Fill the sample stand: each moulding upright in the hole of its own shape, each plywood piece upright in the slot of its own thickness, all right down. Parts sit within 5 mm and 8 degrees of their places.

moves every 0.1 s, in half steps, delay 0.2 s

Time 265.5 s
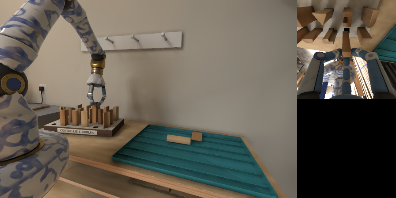C509 R426539435497597476581488442016t500481646i516509647m491505643e417437380

hold
R500506500501502497500
R502514499500504496500
R502518499500504496500
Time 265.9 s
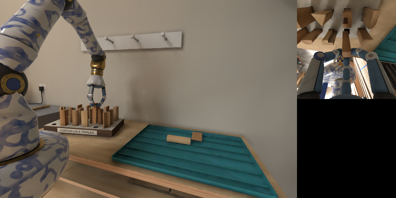C509 R426540435497597477580488441016t500482646i517509647m491505643e417438380

R502516499500504496500
R502510499
hold
hold
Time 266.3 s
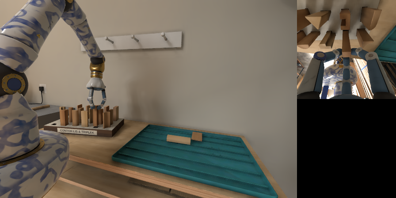C509 R427543435499597477578486439016t500482646i517509647m491505643e417438381

hold
R499500498
R499504498
R499506498
R499508498
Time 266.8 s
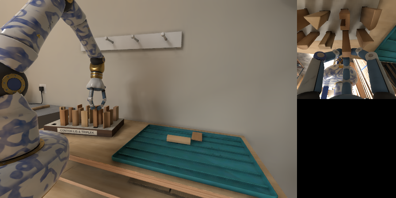C509 R427543435499597477578486439016t500482646i517509647m491505643e417438382

R500508500500502500500
R500506500
R500506500
R500508500
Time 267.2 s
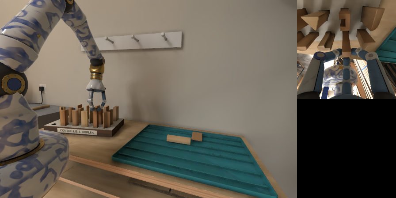C509 R427545435499597477578486439016t500482646i517509647m491505643e417439382

R500510500
R500510500
R500510500
R500510500
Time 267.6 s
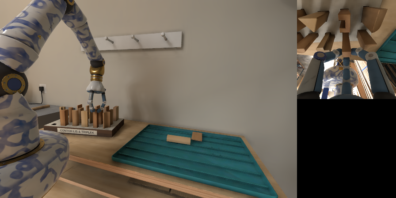C509 R427547435499597477578486439016t500482646i517509647m491505643e417440383

R500512500
R500512500i493492495
R500510500
R500510500
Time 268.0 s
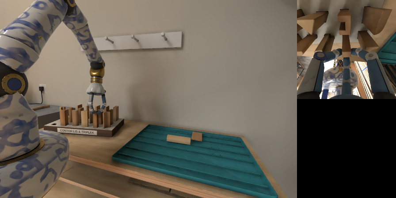C509 R427550435499597477578486439016t500482646i517509647m491505643e417440384

R500508500
R500500500
hold
hold
hold
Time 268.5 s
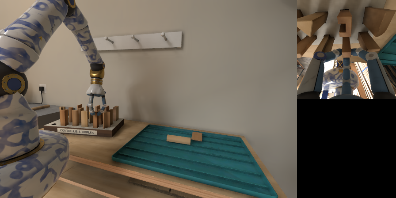C509 R427551435499597477578486439016t500482646i516510646m491505643e417441385

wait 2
Rt500505499i494493497
Rt500502499i498496499
Rt500500499i501500500
Rt500499500i501500500m499501500
Rt500498500i501501500m498501500
Rt500498500i501501499m497502500
hold
Ri501500500
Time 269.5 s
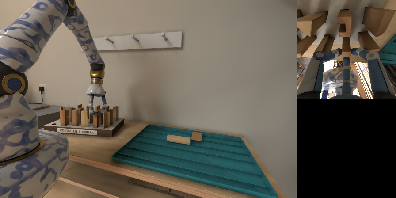C509 R427551435499597477578486439019t500480646i518511647m490506643e417441385

R500498500m498501501
R500482500m495503502
R499456498500498500500t500498501i501501501m493504503
R509426496500490500500t500494500i505503500m491506502
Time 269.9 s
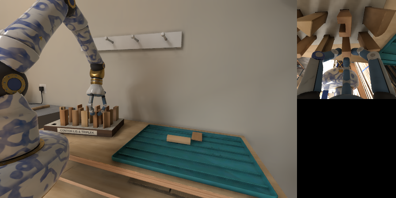C509 R427551435499597477578486439022t500479646i519511646m488507643e417441385

R521404494501482497500t500494501m492504502
R551420488501474497500t500496500i504502500m495503501
R587456480499468498500
R611496477499464498500m499501500
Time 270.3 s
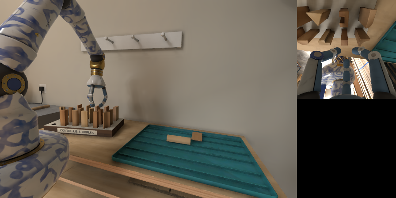C509 R429537434501597478582486444034t500474646i522513646m479512646e416436378

R615522476499462498500
R615534476499458496500
R615538476498456494500
R615540476498454494500
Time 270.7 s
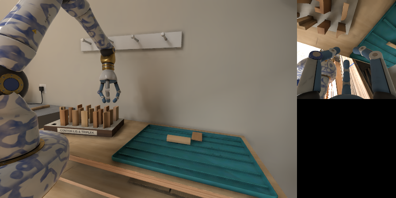C509 R450533430508597479593485466038t500473646i524514647m477513646e421435374

R613538476498452494500
R615538476495452493500
R615538476495452493500e552520501
R615538476495452493500
